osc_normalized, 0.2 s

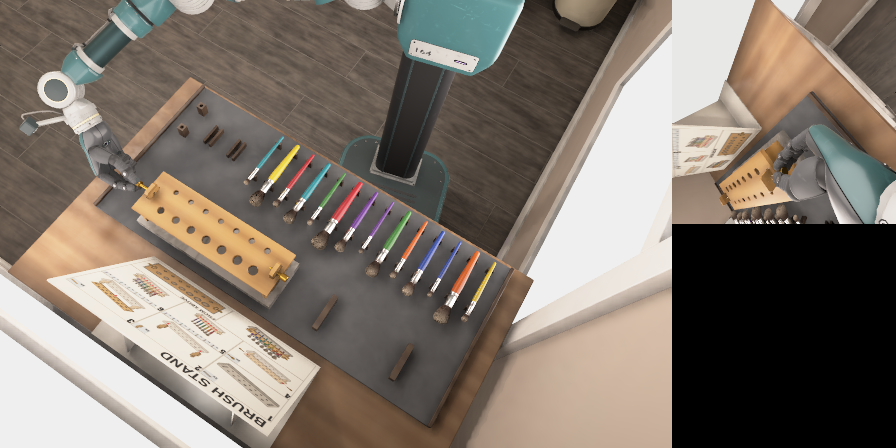R 498 -505 97, 27 96 -4, 35 -14 -93, 3, tips 15 37 124, 23 52 124, 6 59 126, -10 43 56, -22 42 51. Base. Camera 849 -14 1083, -37 -7 -92, -31 95 6

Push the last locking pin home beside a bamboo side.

[0.001, 0.007, 0.001, 0.007, -0.007, 0.000, 1.00, 0.000, 0.000, 0.000, 0.000, 0.000, 0.000, 0.000, 0.000, 0.000, 0.000, 0.000, 0.000, 0.000, 0.000, 0.000, 0.000, 0.000, 0.000]
